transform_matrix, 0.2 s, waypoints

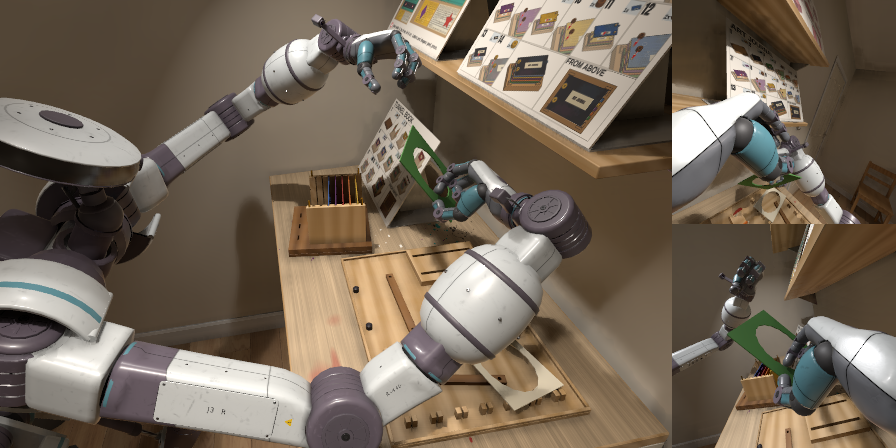R 796 9 305, -63 55 -55, 39 83 39, 8, tips 24 37 133, 27 74 136, 9 56 79. L 729 146 510, -15 -88 -45, -83 36 -43, 29, tips 21 -33 153, 30 -83 154, 5 -83 154. Base. Camera 501 -715 746, 11 83 -54, 99 -16 -5
right matrix: -0.673 0.394 -0.627 0.796 -0.030 0.832 0.554 0.009 0.739 0.391 -0.548 0.305; gripper: 0.008; thumb: 0.024 0.037 0.133; index: 0.027 0.074 0.136; middle: 0.009 0.056 0.079
left matrix: -0.542 -0.827 -0.147 0.729 -0.307 0.358 -0.882 0.146 0.782 -0.433 -0.448 0.510; gripper: 0.029; thumb: 0.021 -0.033 0.153; index: 0.030 -0.083 0.154; middle: 0.005 -0.083 0.154
base: 0.000 0.000 0.000

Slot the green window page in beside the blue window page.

right matrix: -0.636 0.306 -0.708 0.774 -0.211 0.814 0.541 0.027 0.742 0.494 -0.453 0.332; gripper: 0.000; thumb: 0.024 0.043 0.131; index: 0.028 0.069 0.133; middle: 0.009 0.055 0.080
left matrix: -0.541 -0.829 -0.143 0.729 -0.316 0.358 -0.879 0.146 0.779 -0.430 -0.456 0.510; middle: 0.006 -0.083 0.154
